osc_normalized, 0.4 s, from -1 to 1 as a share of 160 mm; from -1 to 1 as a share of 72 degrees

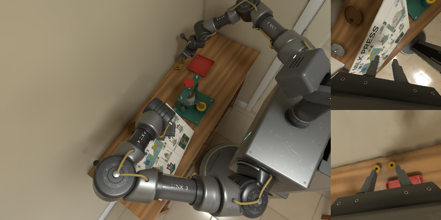R 676 -342 941, 48 -1 -88, -2 -100 0, 50. L 425 200 1132, 0 0 -100, -89 -45 0, 35. Base. Camera 191 359 1993, 32 -28 -91, -82 -56 -11

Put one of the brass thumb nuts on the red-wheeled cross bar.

[0.084, -0.095, -0.238, -0.001, -0.012, -0.001, 0.08, 0.000, 0.000, 0.000, 0.000, 0.000, 0.000, 0.36, 0.000, 0.000, 0.000]
